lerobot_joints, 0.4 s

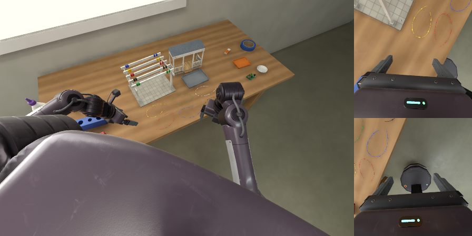R joints 13 -7 -32 97 3 -112 30, 443 10 965, 0 0 -100, 0 -100 0, 110. L joints -55 50 33 115 -50 -18 58, 320 414 893, 39 -15 -91, -24 -97 5, 110. Torso joints 845. Camera 112 33 1537, 43 21 -88, 44 -90 0
{"right_j1.pos": 13.0, "right_j2.pos": -7.2, "right_j3.pos": -32.2, "right_j4.pos": 96.9, "right_j5.pos": 2.8, "right_j6.pos": -111.7, "right_j7.pos": 30.3, "right_grip.pos": 100, "left_j1.pos": -54.8, "left_j2.pos": 49.6, "left_j3.pos": 32.6, "left_j4.pos": 115.4, "left_j5.pos": -50.1, "left_j6.pos": -18.2, "left_j7.pos": 58.5, "left_grip.pos": 100, "t1.pos": 844.9}

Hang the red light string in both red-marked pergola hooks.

{"right_j1.pos": 13.1, "right_j2.pos": -7.2, "right_j3.pos": -32.2, "right_j4.pos": 96.7, "right_j5.pos": 2.8, "right_j6.pos": -111.6, "right_j7.pos": 30.3, "right_grip.pos": 100, "left_j1.pos": -50.5, "left_j2.pos": 30.9, "left_j3.pos": 21.1, "left_j4.pos": 118.1, "left_j5.pos": -30.6, "left_j6.pos": -24.6, "left_j7.pos": 31.8, "left_grip.pos": 100, "t1.pos": 844.8}
